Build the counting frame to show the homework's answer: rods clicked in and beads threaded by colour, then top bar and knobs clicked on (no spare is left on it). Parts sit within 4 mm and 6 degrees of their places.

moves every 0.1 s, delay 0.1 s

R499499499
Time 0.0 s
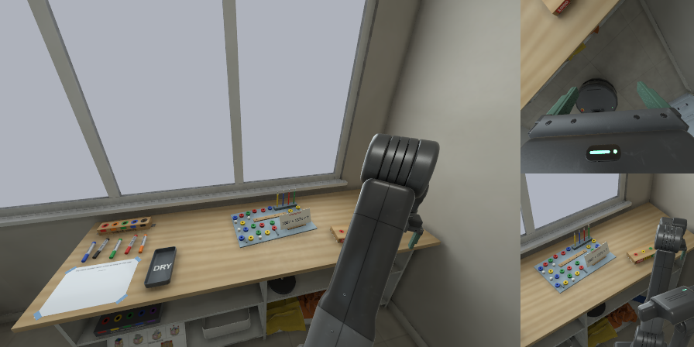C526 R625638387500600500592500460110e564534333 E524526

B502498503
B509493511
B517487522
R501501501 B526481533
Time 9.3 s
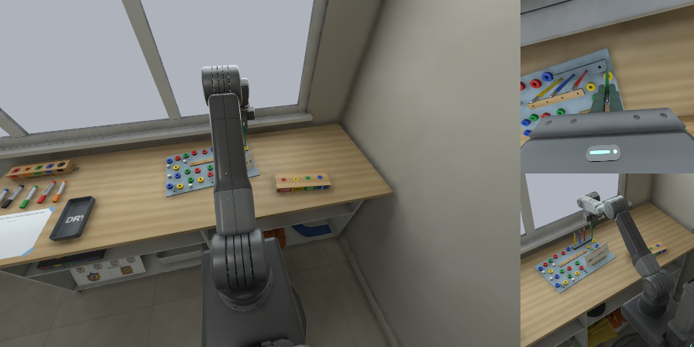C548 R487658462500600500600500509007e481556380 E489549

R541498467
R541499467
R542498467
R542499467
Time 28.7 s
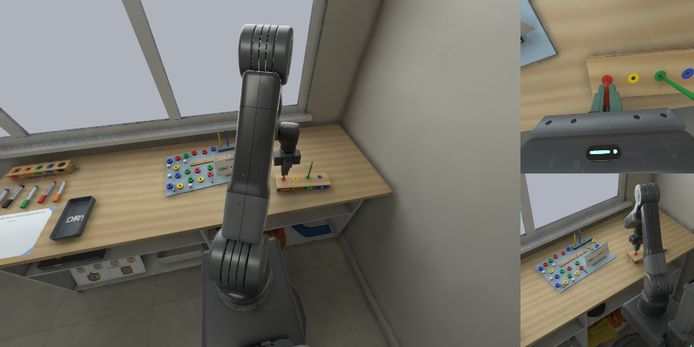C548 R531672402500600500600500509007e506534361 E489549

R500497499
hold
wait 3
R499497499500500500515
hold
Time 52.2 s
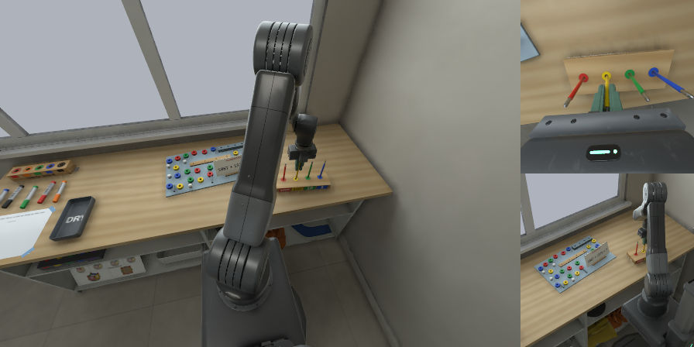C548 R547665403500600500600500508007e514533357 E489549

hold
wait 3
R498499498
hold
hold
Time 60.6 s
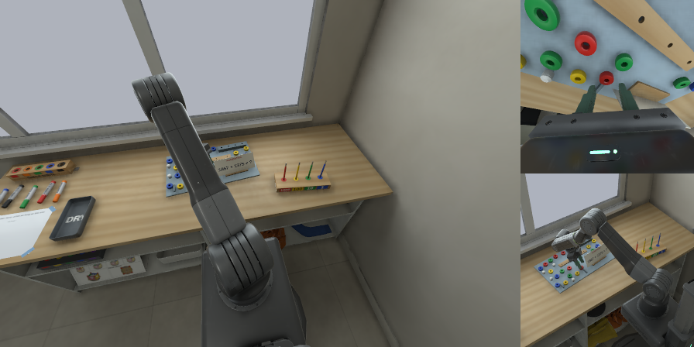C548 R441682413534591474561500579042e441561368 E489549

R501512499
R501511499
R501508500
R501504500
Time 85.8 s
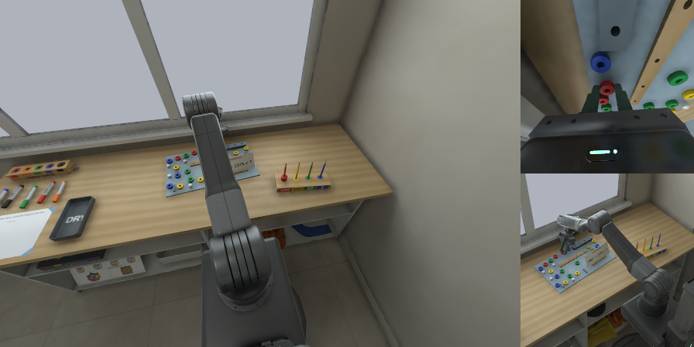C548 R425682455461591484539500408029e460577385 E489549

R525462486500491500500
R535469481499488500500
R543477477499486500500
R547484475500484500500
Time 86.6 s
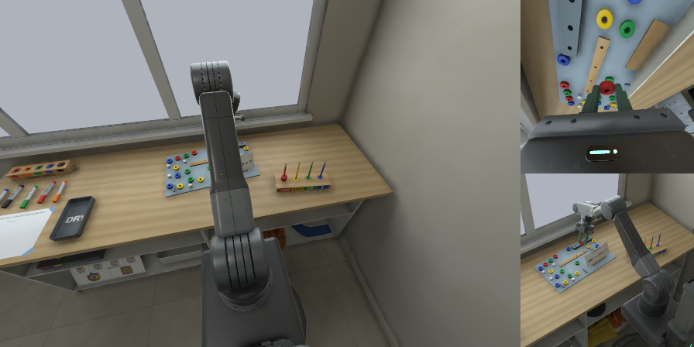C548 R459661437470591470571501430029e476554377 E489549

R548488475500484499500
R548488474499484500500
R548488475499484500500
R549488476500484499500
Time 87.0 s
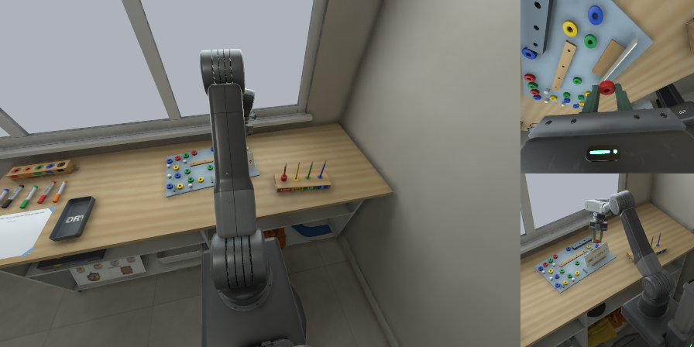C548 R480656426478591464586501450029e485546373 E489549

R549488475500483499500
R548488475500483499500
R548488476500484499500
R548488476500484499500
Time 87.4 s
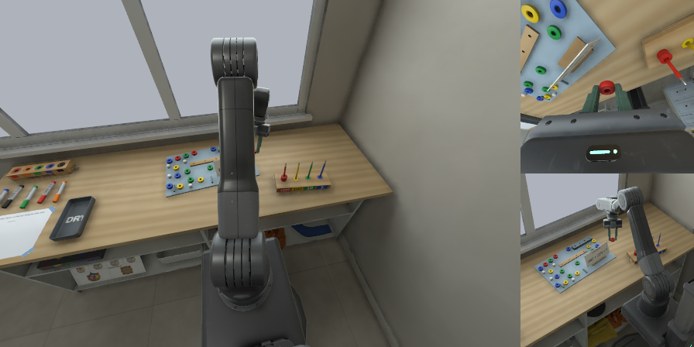C548 R501651416488591460596500473029e492539367 E489549

R548488476499484500500
R548488476500484500500
R545492478500485499500
R539497480500486499500
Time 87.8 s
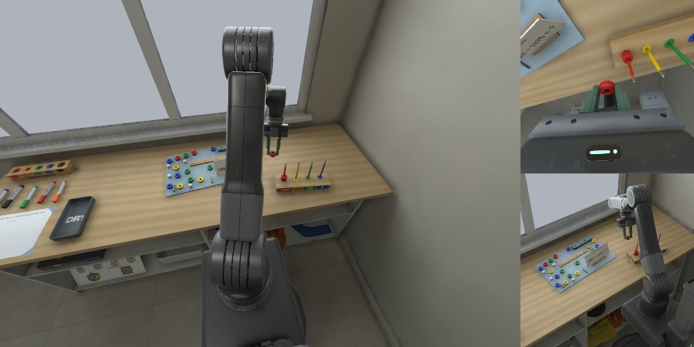C548 R522646405498591458600501496029e500534361 E489549

R526507487500491499500
R512514494500496499500
R503513498
R500507498500499500500
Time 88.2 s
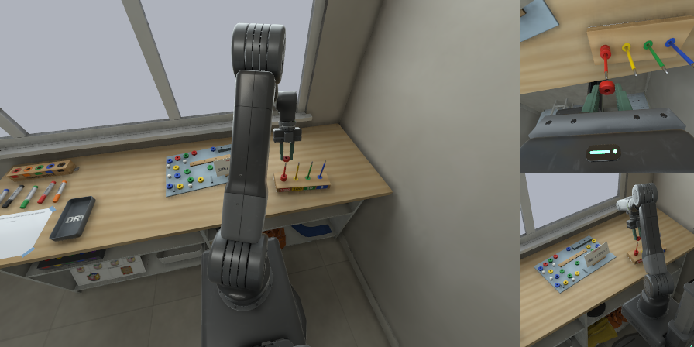C548 R532650401504591458600500508029e503535362 E489549

hold
hold
hold
hold
hold
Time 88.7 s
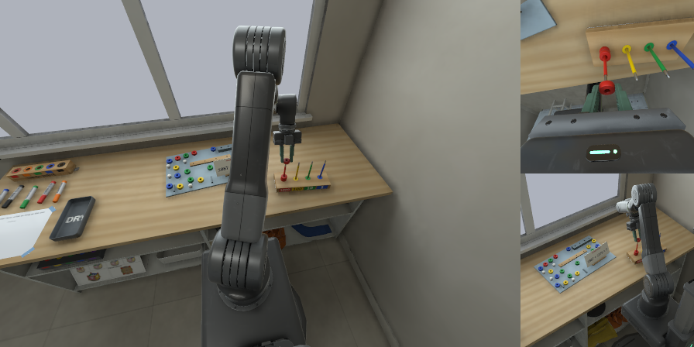C548 R532651401504591458600500509029e503535362 E489549

R498500499
hold
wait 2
R499504499
R499509499
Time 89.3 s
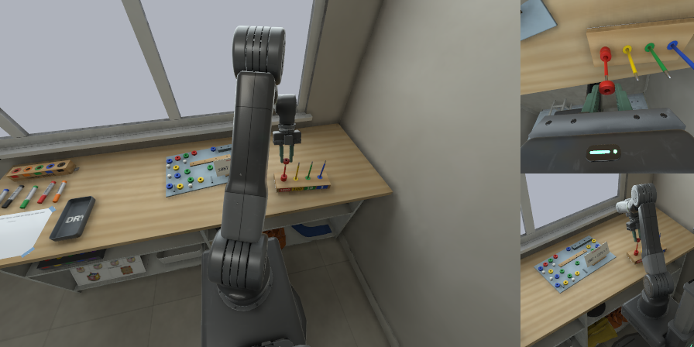C548 R532651401504591458600500509029e503536363 E489549

R500513499
R500515498
R500520498
R499524499
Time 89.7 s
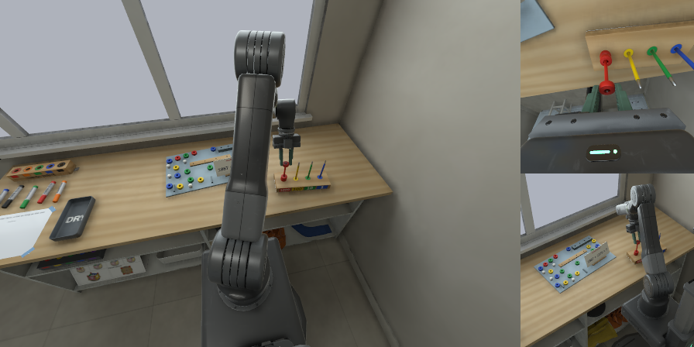C548 R532658401504591458600500509029e504539366 E489549

R499529499
R500531499
R500524499
R499515499501500500514
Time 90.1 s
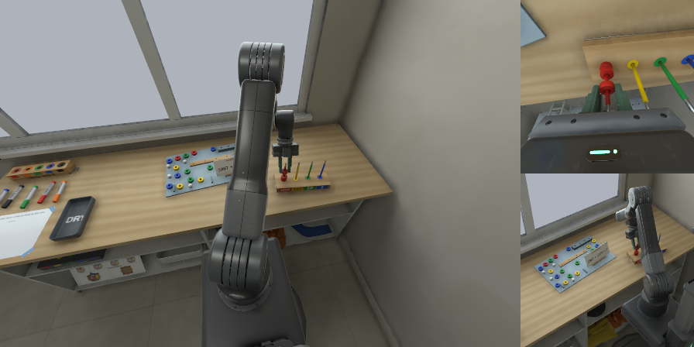C548 R532671400504590458600500509029e505547373 E489549

R499506499
hold
hold
hold
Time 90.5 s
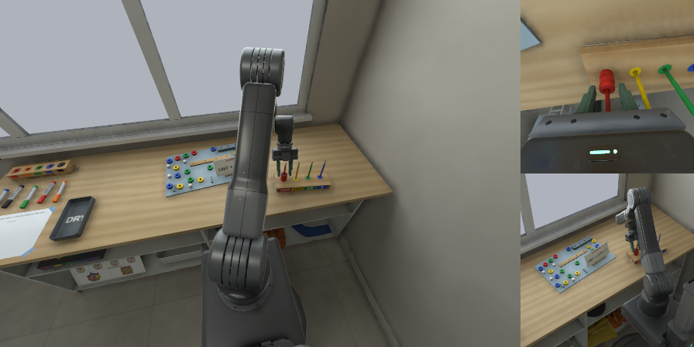C548 R532674401504591458600500509043e505548373 E489549

hold
R500492499
R500482499
R499468499
R499457499
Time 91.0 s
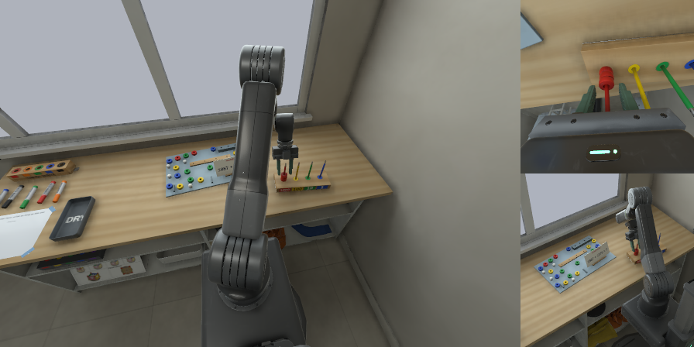C548 R532668400504591458600500509043e504543369 E489549

R498450499
R493450499499499500500
R476466500499496500500
R459487501500493500500
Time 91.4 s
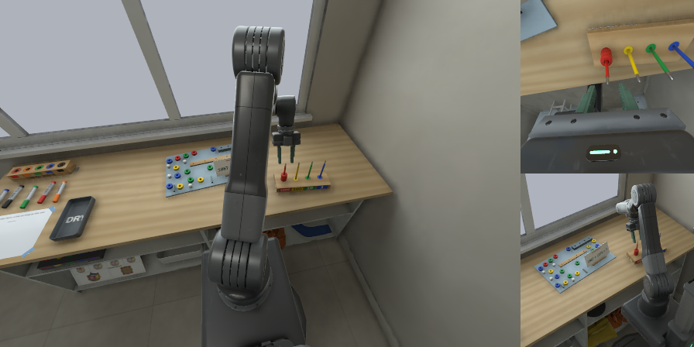C548 R529648401504591458599500510043e500533360 E489549

R451503501500492500500
R449512500500491500500
R449515500500491500500
R449515500500491500500
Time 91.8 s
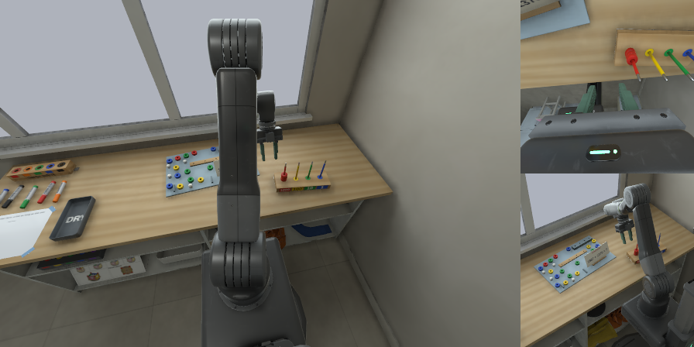C548 R508650401510591459597499523043e487533360 E489549

R449515501500491501500
R449515501500491501500
R450515501500491500500
R449516501500491500500
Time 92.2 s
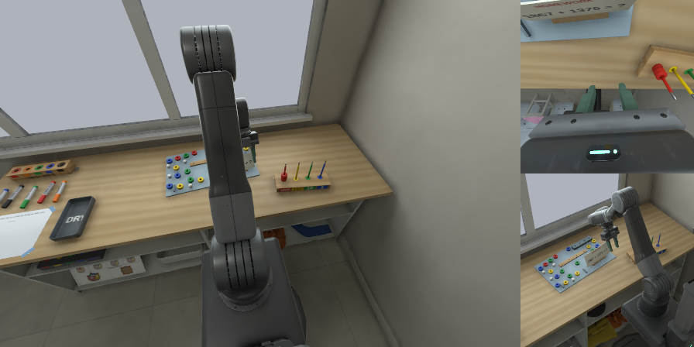C548 R485657402516590460593500537043e472537362 E489549

R449515500500491501500
R450515500500491501500
R450515501500492501500
R450515501500492500500
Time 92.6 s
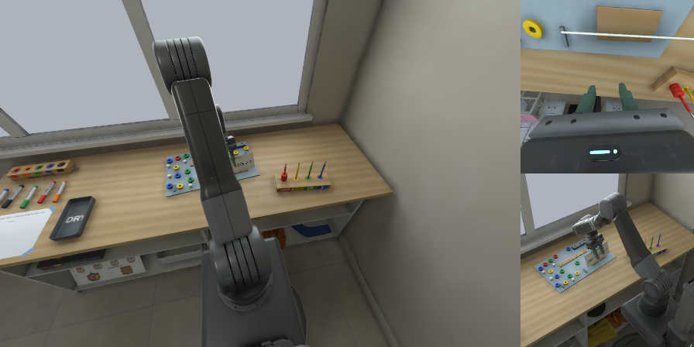C548 R463664403521590463587500549043e458543363 E489549

R450515501501491500500
R451516501501491501500
R454517501500492501500
R460519501500493501500
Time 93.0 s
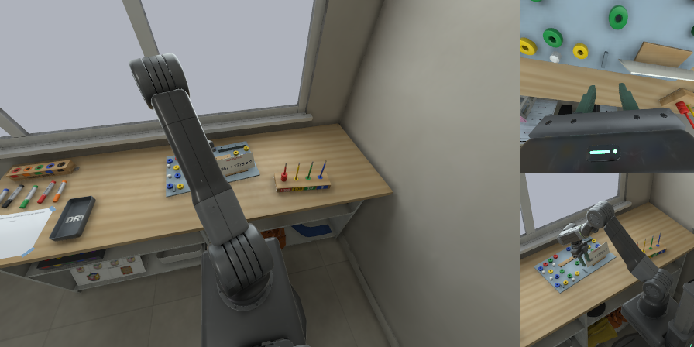C548 R441671404526590466580500561043e443552363 E489549

R475520500500495501500
R489518500
R497512500
R500506499500500500500
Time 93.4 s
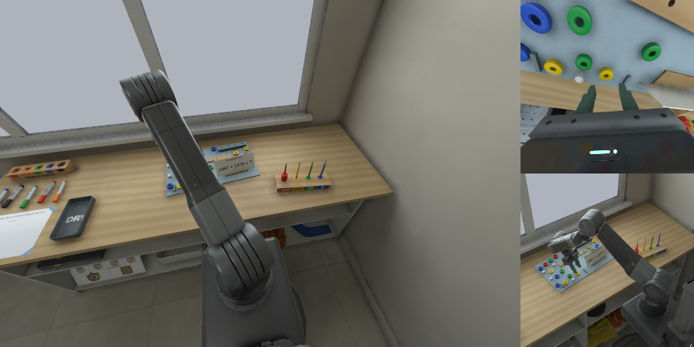C548 R431679404528590468576500565043e437559364 E489549

R501502499
hold
hold
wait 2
R502499500
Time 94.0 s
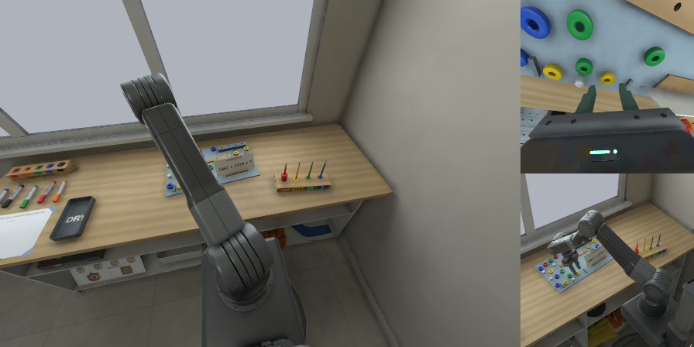C548 R431681404528590468576500565043e437559365 E489549

hold
hold
hold
R501505499
R502510499
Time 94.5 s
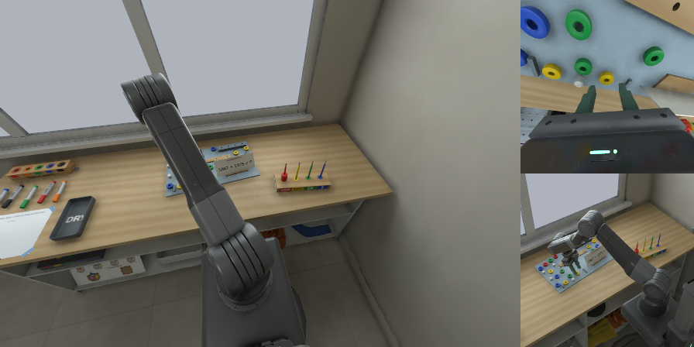C548 R431681404528590468576500565043e437560365 E489549

R501512499
R501511499
R501508499
R501504500
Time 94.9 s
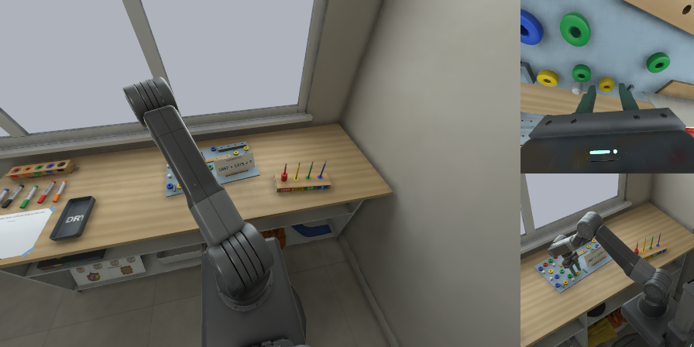C548 R431686404528590467576500565043e436563366 E489549

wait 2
R501499499500500500460
R501499499500500500460
R501499499500500500460
hold
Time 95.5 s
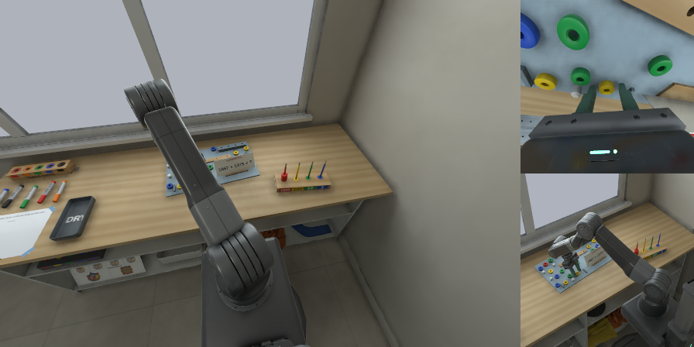C548 R431687404528590467576500565043e436564367 E489549

R500499499500500500460
hold
hold
hold
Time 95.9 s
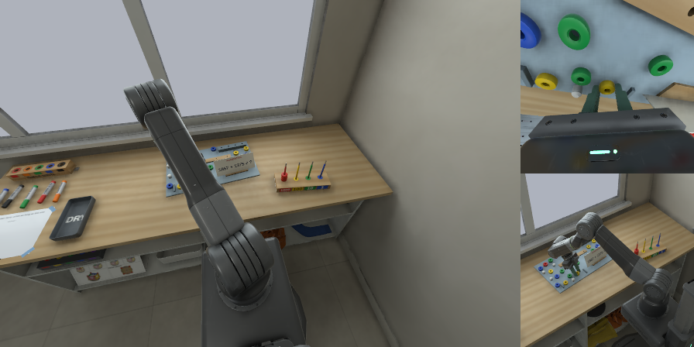C548 R431687404528590467576500565028e436564367 E489549

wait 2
R502492500
R503483500
R508470499501501501500
R515461498500502500500
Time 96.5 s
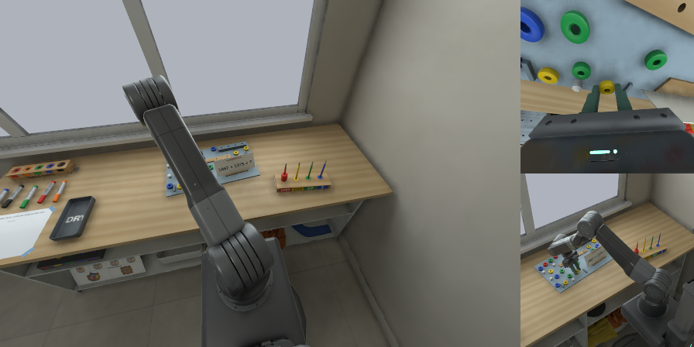C548 R432680404527591468576500565028e438558364 E489549

R528461498500504500500
R540469499500506500500
R548477499500507500500
R551484499500508500500
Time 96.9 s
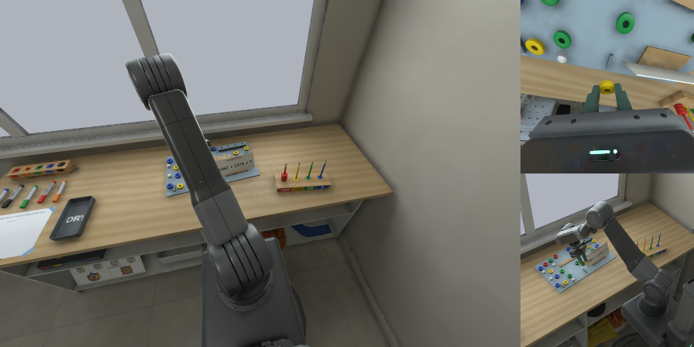C548 R448666404524591466581500558028e450546362 E489549

R552487498500508499500
R552488498500508499500
R552488498500508500500
R552488498500508500500
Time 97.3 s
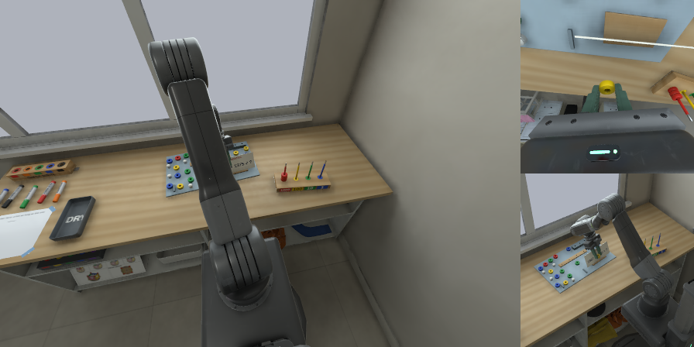C548 R471661403520591463588500547028e465539362 E489549

R552488498500508499500
R551487499500507499500
R551487498500507500500
R551488498500508500500
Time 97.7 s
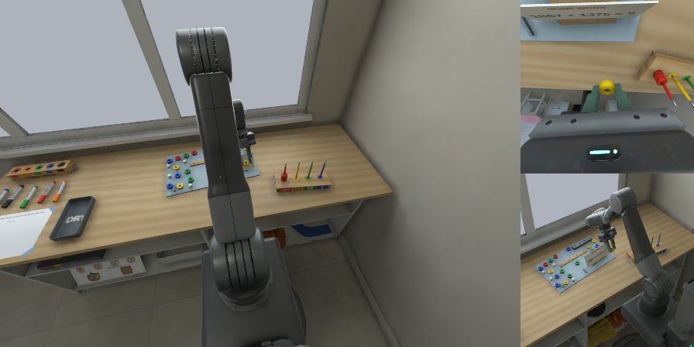C548 R494655403515591461593500537028e479535362 E489549

R552488499500508499500
R551488499500508499500
R551488498500508500500
R551488498500508500500
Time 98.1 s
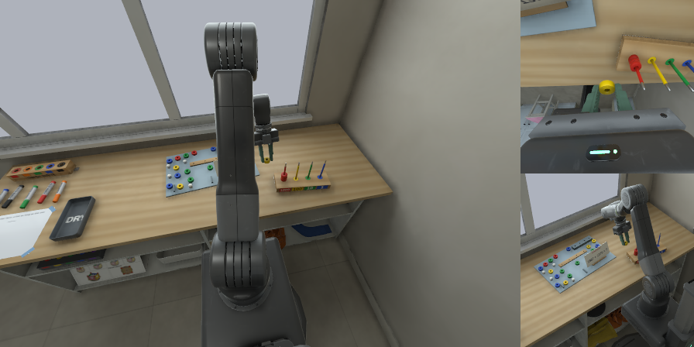C548 R517650402510591459597500524028e493534361 E489549

R551487499500508499500
R550488499500507499500
R547492498500507500500
R542497498500507499500
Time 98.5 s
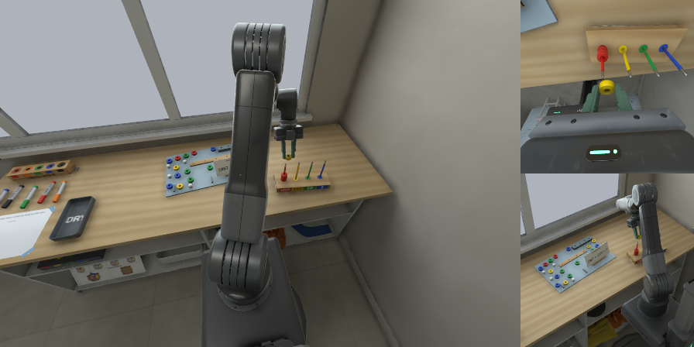C548 R539646402505591458599500513028e506534361 E489549

R528506499500504499500
R513514499
R503512499
R500507499500501500500
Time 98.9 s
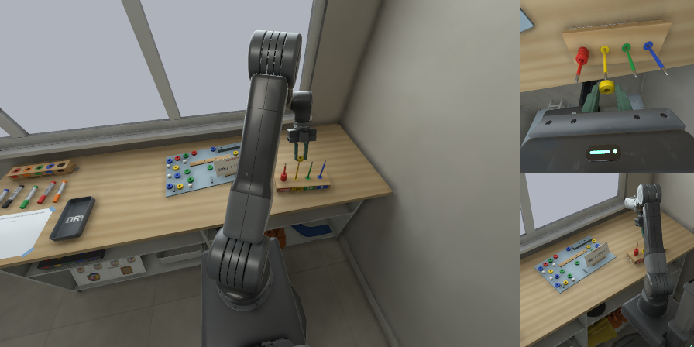C548 R547650402504591458600500509028e511538363 E489549

R499502499
hold
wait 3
R498499499
R497499499
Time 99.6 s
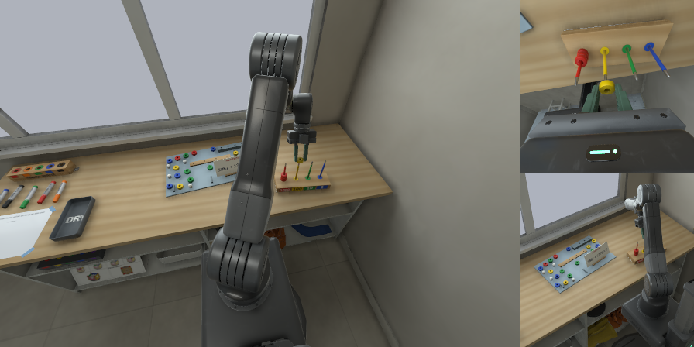C548 R547651402503591458600500508028e511538364 E489549

hold
hold
hold
R500504498
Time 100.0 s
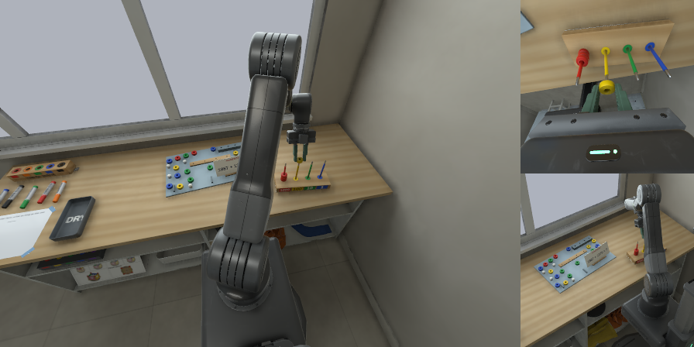C548 R546651402503591458600500508028e511538364 E489549

R500509498
R500513498
R499515498
R499518499
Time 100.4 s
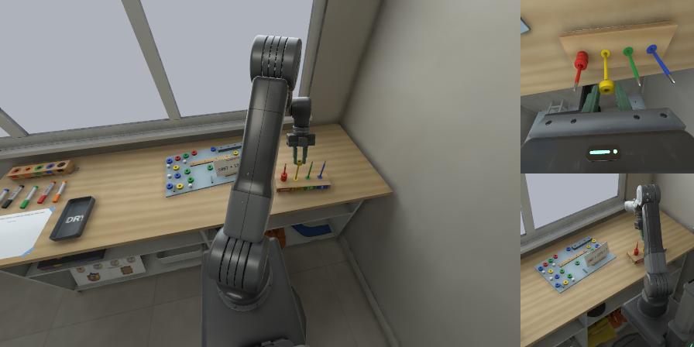C548 R546656401503590458600500508028e512541366 E489549

R499521499
R499528499
R499534499
R500536499
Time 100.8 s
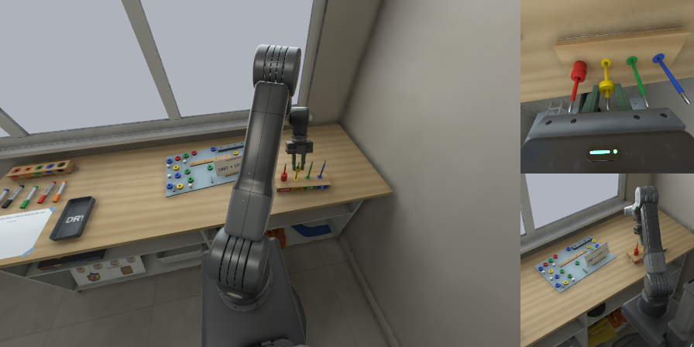C548 R546669401503590457600500508028e513548372 E489549

R500533499
R499523499
R499514499501500500514
R499506499
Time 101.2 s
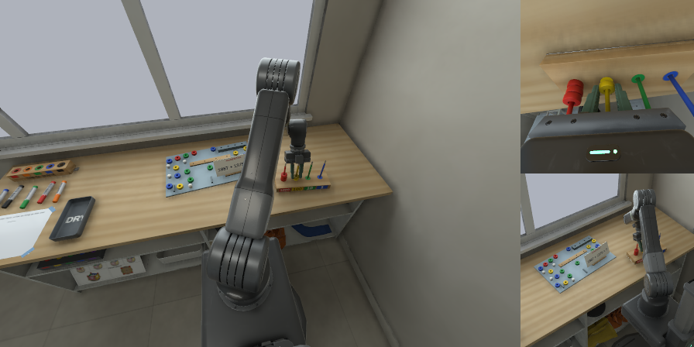C548 R546680401503591458600500508028e514555376 E489549

hold
hold
hold
hold
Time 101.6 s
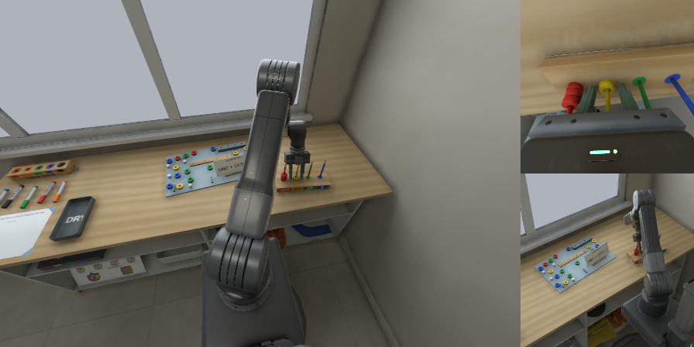C548 R546681401503591458600500508042e514555377 E489549

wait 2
R500492499
R500483499
R499469499
R499458499
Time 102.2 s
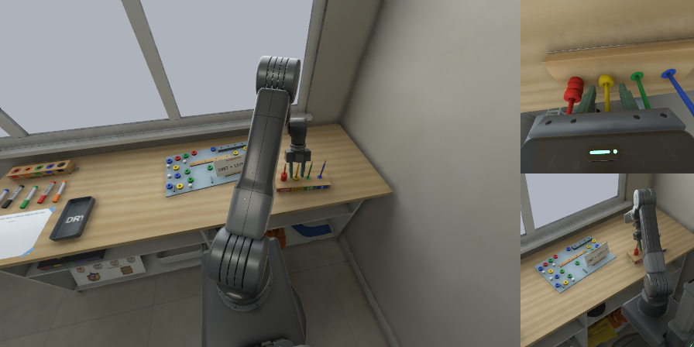C548 R546673401503591458600500508042e514550373 E489549

R499450499
R498449500500499500500
R490454506500496500500
R479463512499492500500
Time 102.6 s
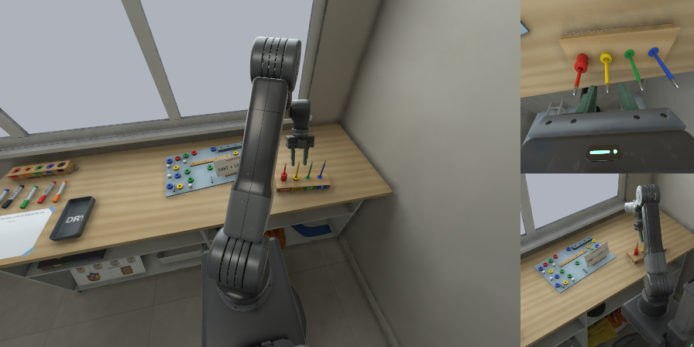C548 R545652403504591459599500511042e510539365 E489549

R468483519499488499500
R461502525500485500500
R457512526500484500500
R458514526500483500500
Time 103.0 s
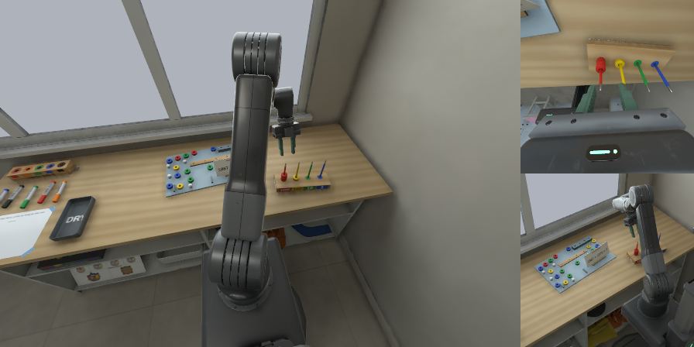C548 R529650413514591460595500532042e498540367 E489549

R458514526500483500500
R458513526500484500500
R458513527501484500500
R458514527501484501500
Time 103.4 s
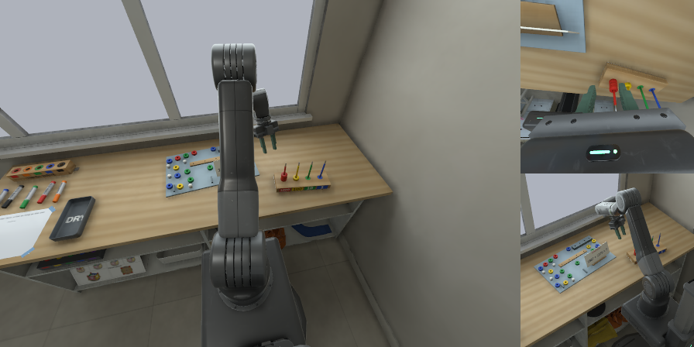C548 R510656425524590464584500555042e486547374 E489549

R458514526500484501500
R459513527500484500500
R459513527501484500500
R458513527501483500500
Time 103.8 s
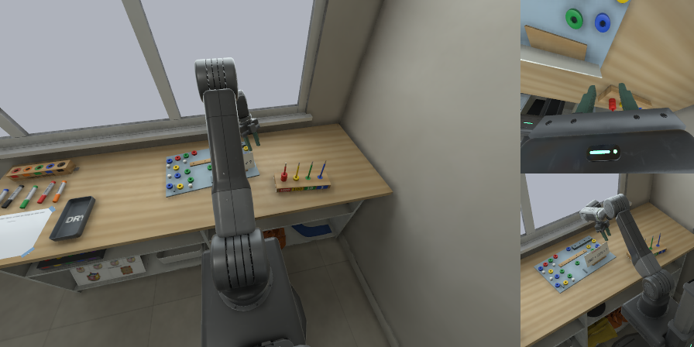C548 R492663438531590471567500574042e473557379 E489549

R458514527500483500500
R459516526500484500500
R465521522500487501500
R474526517501490501500
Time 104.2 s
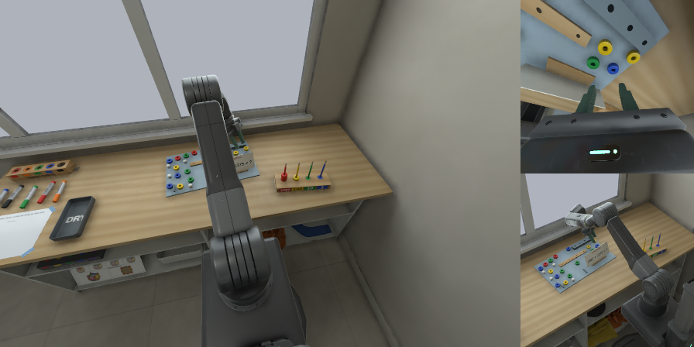C548 R474671450537590479548501588042e462570383 E489549

R486526510501494500500
R494521504500497500500
R498512501
R500506499
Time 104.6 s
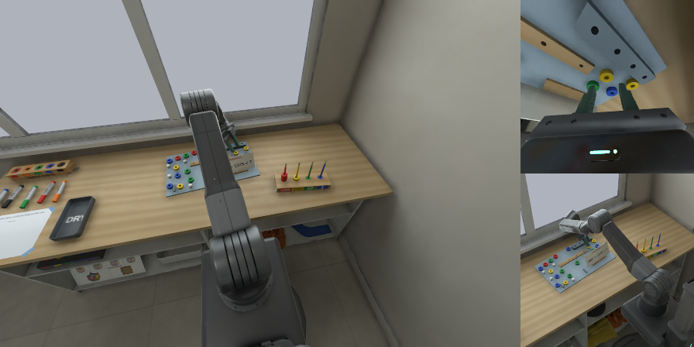C548 R470680453539590481543501591042e458579385 E489549

hold
R501500499
hold
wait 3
R502499499
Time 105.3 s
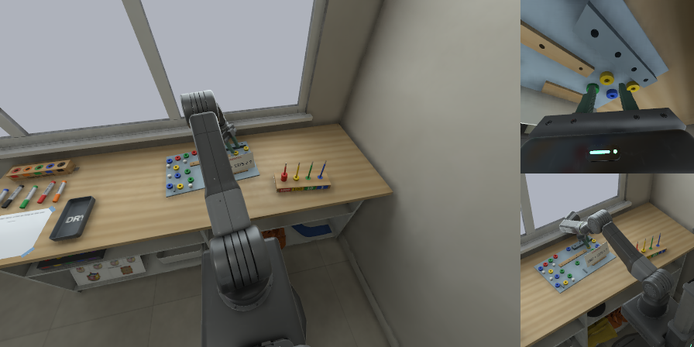C548 R470681453538590482543500590042e458579386 E489549

hold
hold
hold
R500505499
